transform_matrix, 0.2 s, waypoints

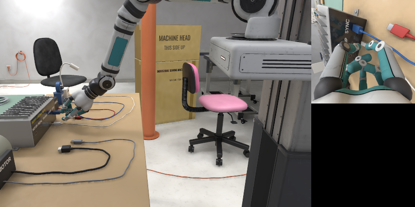R 762 -222 52, 76 4 -65, -55 56 -62, 27, tips 0 -22 148, 21 -7 147, -13 -17 93, -13 17 147, 12 4 124. Camera 310 774 452, 5 -95 -32, -100 -5 1
matrix: -0.339 -0.550 0.763 0.762 -0.826 0.562 0.038 -0.222 -0.450 -0.617 -0.645 0.052; gripper: 0.027; thumb: 0.000 -0.022 0.148; index: 0.021 -0.007 0.147; middle: -0.013 -0.017 0.093; ring: -0.013 0.017 0.147; little: 0.012 0.004 0.124

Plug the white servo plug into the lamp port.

matrix: -0.336 -0.547 0.767 0.778 -0.828 0.559 0.036 -0.221 -0.448 -0.623 -0.641 0.040; gripper: 0.026; thumb: 0.000 -0.021 0.147; index: 0.022 -0.007 0.147; ring: -0.013 0.018 0.147; little: 0.013 0.004 0.123
